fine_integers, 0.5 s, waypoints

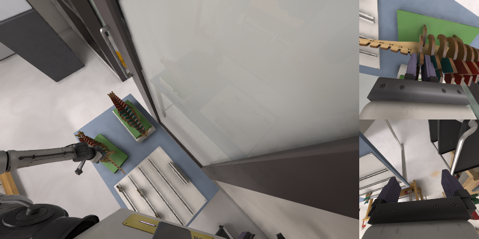R -23 -370 244, -30 7 -95, -62 -77 14, 94. L 184 499 171, 0 0 -100, 37 93 0, 15. Camera 215 13 981, 36 9 -93, 24 -97 0
-2323,-37025,24418,28790,-10547,-4880,9400,18436,49935,17067,5931,30831,6,1469

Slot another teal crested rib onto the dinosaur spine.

-2326,-37037,24403,28790,-10547,-4879,9400,18428,49817,18700,5936,30832,6,1293
